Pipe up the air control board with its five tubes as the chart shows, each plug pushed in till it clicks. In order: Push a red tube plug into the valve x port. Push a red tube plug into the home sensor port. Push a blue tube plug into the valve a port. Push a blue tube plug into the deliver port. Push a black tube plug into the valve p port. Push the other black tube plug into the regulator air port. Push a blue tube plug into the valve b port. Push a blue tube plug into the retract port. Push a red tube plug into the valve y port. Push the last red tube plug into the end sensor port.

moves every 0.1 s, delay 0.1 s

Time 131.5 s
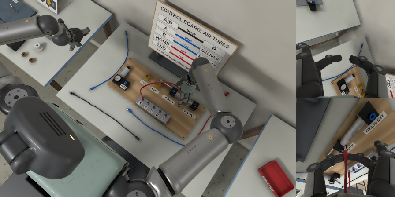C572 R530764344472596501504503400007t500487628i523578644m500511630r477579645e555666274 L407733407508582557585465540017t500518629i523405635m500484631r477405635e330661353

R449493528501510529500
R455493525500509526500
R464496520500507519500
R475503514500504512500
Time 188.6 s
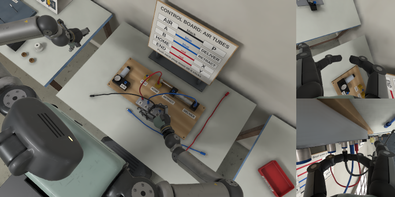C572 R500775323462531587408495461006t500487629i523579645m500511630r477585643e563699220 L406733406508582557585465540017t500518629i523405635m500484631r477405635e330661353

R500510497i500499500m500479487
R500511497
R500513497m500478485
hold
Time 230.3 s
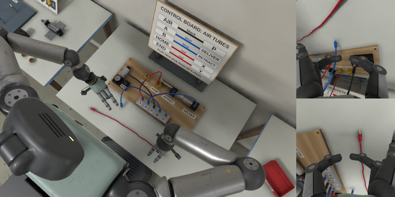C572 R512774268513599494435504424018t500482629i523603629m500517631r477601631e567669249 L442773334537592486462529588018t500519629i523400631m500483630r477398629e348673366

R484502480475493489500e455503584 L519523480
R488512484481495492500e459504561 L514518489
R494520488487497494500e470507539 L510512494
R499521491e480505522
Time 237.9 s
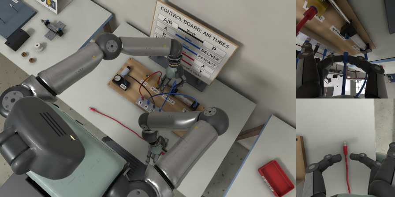C572 R509783261525592471440491421018t500482629i523603629m500517631r477601631e548672279 L528764345506586449599501515006t500513628i523411640m500489630r477422645e456668348

L498507499
hold
hold
hold
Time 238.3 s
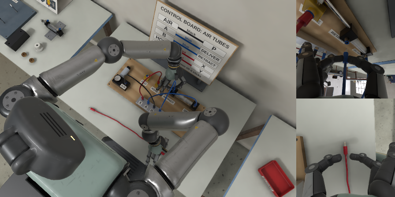C572 R509783261525592471440491421018t500482629i523603629m500517631r477601631e548672279 L528767345507586450599501515006t500513628i523411640m500489630r477422645e457669348

hold
Lt500489495m500523482
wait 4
L497499499
L496499499
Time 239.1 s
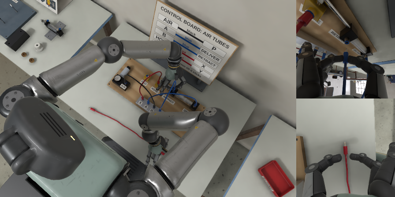C572 R510783261525592471440491421018t500482629i523603629m500517631r477601631e548672279 L528767345507586450599501515006t500513628i523411640m500489630r477422645e457669348

hold
hold
hold
L499505500501500501500
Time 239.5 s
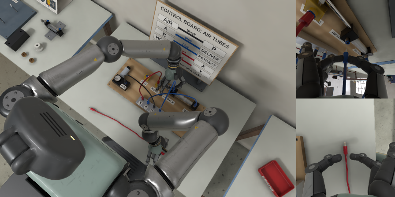C572 R509783261525592471440491421018t500482629i523603629m500517631r477601631e548672279 L528767345507586450599501515006t500513628i523411640m500489630r477422645e456669348

L501510500502500503500
L501509498
L500506498
L497505499
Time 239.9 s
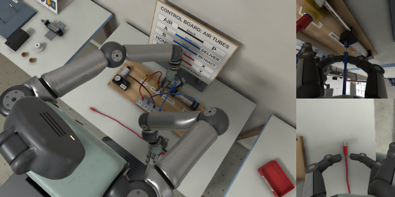C572 R510783261525592471440491421018t500482629i523603629m500517631r477601631e548672279 L529771345504587451599504515006t500513628i523411640m500489630r477422645e459673344

L497505499
L498504500
L498504499
hold
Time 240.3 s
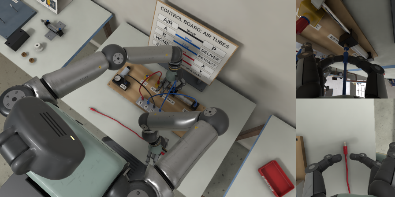C572 R509783261525592471440492421018t500482629i523603629m500517631r477601631e548672279 L528773345504587451599504515006t500513628i523411640m500489630r477422645e460675343

hold
hold
L497505498
L497507498
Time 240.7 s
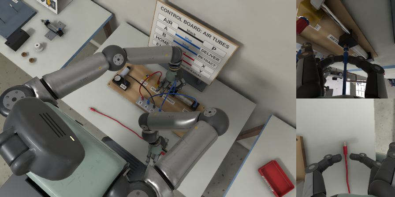C572 R509783261525592471440491421018t500482629i523603629m500517631r477601631e548672279 L528774345504587451599504515007t500513628i523411640m500489630r477422645e460675342

L497508498
L497509498
L497511498
L497512497
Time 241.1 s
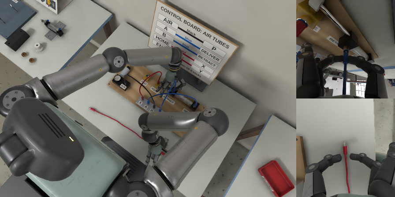C572 R509783261525592471440492421018t500482629i523603629m500517631r477601631e548672279 L528775345505587451599503515007t500513627i523411640m500489630r477422645e460677341

L497510497t500487493m500522486
hold
hold
L496504498
L496502497
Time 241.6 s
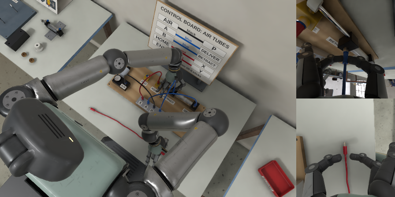C572 R509783261525592471440492421018t500482629i523603629m500517631r477601631e548672279 L528776345505587451599503515007t500513627i523411640m500489630r477422645e460678341

L497500497
L497498497
hold
L497498497
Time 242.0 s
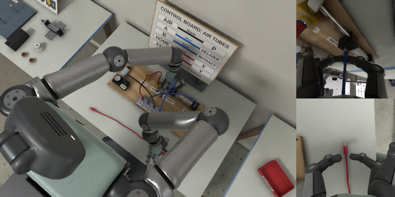C572 R510783261525592471440491421018t500482629i523603629m500517631r477601631e548672279 L528776345504587451599504515006t500513628i523411640m500489631r477422645e460676342

hold
L497498497500500500500
hold
hold
R499507496 Lt500490494m500517488
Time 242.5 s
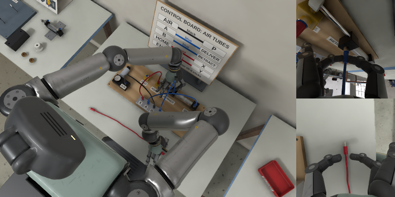C572 R510783261525592471440491421018t500482629i523603629m500517631r477601631e548672279 L528776345504587451599504515006t500513628i523411640m500489631r477422645e460676342

R499515494500501500500 Lt500497498m500507497
R500518495 Lt500501500m500500501
R501516497 Lm500499500
R501512497 Lt500501500
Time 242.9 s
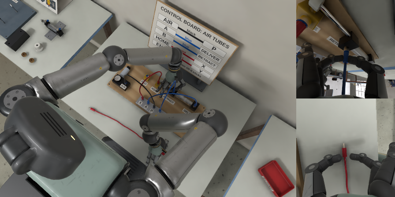C572 R510789259525592471439491421018t500482629i523603629m500517631r477601631e548677278 L528775345504587451599504515008t500514628i523411640m500488632r477422645e460676342

R500508498500500500500 Lt500501500m500499499
R499504499 Lt500503500i500499499m500497499r500498499
Lt500504500m500495499
Lt500505500m500496500
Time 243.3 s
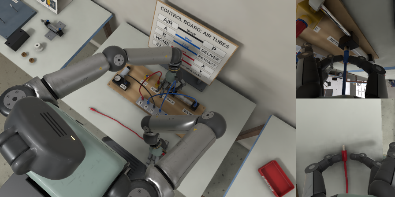C572 R510792259525592471439491421018t500482629i523603629m500517631r477601631e548679278 L528775345504587451599504515012t500516628i523411640m500486631r477422644e460676342

Lt500503500i500498499r500498499
L498499500t500500501i500493495r500488494
Li500491493r500484491
R499500500 Li500494495
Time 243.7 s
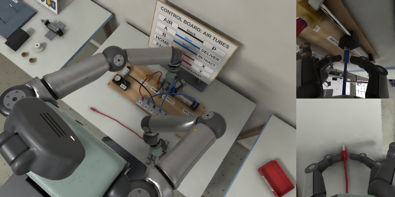C572 R510792259524592471439491421018t500482629i523603629m500517631r477601631e548679278 L528776345504587451599504515018t500519628i523407637m500483631r477415641e460676342

R498500501 Lr500488491
Li500496497r500491493
hold
Lr500496497
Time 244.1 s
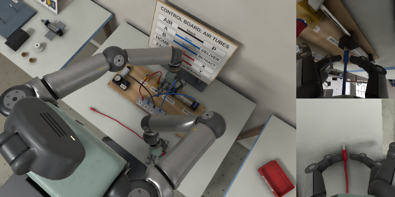C572 R510792259524592471439491421018t500482629i523603629m500517631r477601631e548679278 L528776345504587451599504515017t500518629i523404635m500483631r477399631e460676342

Li500496496
Rt500503500m500496500r500502498 Li500496496
Rt500505500m500495500
Rm500495500
